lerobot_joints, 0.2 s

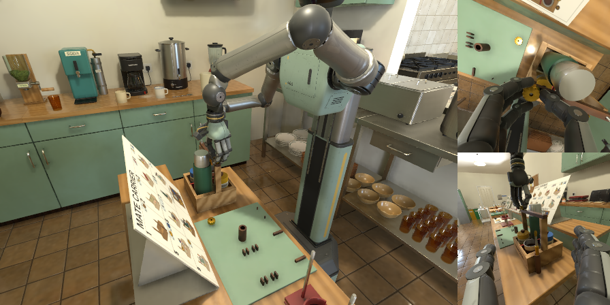R joints -21 36 13 111 -53 28 115, 448 -199 188, 50 87 -3, 87 -50 -1, 126, tips 0 -75 145, 23 74 147, 0 74 147, -23 74 147. L joints 120 13 -129 94 -57 27 -83, 552 83 232, -1 0 -100, 30 -95 0, 24, tips 0 17 144, 23 -9 144, 0 -24 148, -23 -7 143. Torso joints 772. Base. Camera 851 810 682, -38 -79 -48, -90 43 0
{"right_j1.pos": -20.7, "right_j2.pos": 35.6, "right_j3.pos": 13.0, "right_j4.pos": 111.3, "right_j5.pos": -53.1, "right_j6.pos": 27.5, "right_j7.pos": 115.2, "right_grip.pos": 100, "right_thumb_x.pos": 0.0, "right_thumb_y.pos": -75.3, "right_thumb_z.pos": 145.1, "right_index_x.pos": 23.0, "right_index_y.pos": 73.6, "right_index_z.pos": 146.7, "right_middle_x.pos": 0.0, "right_middle_y.pos": 73.6, "right_middle_z.pos": 146.7, "right_ring_x.pos": -23.0, "right_ring_y.pos": 73.6, "right_ring_z.pos": 146.7, "left_j1.pos": 119.6, "left_j2.pos": 13.1, "left_j3.pos": -128.8, "left_j4.pos": 94.3, "left_j5.pos": -56.7, "left_j6.pos": 27.1, "left_j7.pos": -83.3, "left_grip.pos": 19, "left_thumb_x.pos": 0.0, "left_thumb_y.pos": 17.3, "left_thumb_z.pos": 144.2, "left_index_x.pos": 23.0, "left_index_y.pos": -8.5, "left_index_z.pos": 143.8, "left_middle_x.pos": 0.0, "left_middle_y.pos": -24.0, "left_middle_z.pos": 147.6, "left_ring_x.pos": -23.0, "left_ring_y.pos": -6.7, "left_ring_z.pos": 143.2, "t1.pos": 772.2, "forward.pos": 0.0, "left.pos": 0.0, "turn_left.pos": 0.0}

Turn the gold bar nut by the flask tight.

{"right_j1.pos": -20.5, "right_j2.pos": 35.6, "right_j3.pos": 12.9, "right_j4.pos": 111.3, "right_j5.pos": -53.1, "right_j6.pos": 27.5, "right_j7.pos": 115.3, "right_grip.pos": 100, "right_thumb_x.pos": 0.0, "right_thumb_y.pos": -75.3, "right_thumb_z.pos": 145.1, "right_index_x.pos": 23.0, "right_index_y.pos": 73.6, "right_index_z.pos": 146.8, "right_middle_x.pos": 0.0, "right_middle_y.pos": 73.6, "right_middle_z.pos": 146.8, "right_ring_x.pos": -23.0, "right_ring_y.pos": 73.6, "right_ring_z.pos": 146.8, "left_j1.pos": 119.9, "left_j2.pos": 13.2, "left_j3.pos": -129.1, "left_j4.pos": 94.4, "left_j5.pos": -56.3, "left_j6.pos": 26.9, "left_j7.pos": -108.3, "left_grip.pos": 7, "left_thumb_x.pos": 0.0, "left_thumb_y.pos": 5.6, "left_thumb_z.pos": 139.5, "left_index_x.pos": 23.0, "left_index_y.pos": -9.5, "left_index_z.pos": 143.8, "left_middle_x.pos": 0.0, "left_middle_y.pos": -6.0, "left_middle_z.pos": 142.4, "left_ring_x.pos": -23.0, "left_ring_y.pos": -8.3, "left_ring_z.pos": 143.9, "t1.pos": 771.9, "forward.pos": 0.2, "left.pos": 0.0, "turn_left.pos": 0.0}
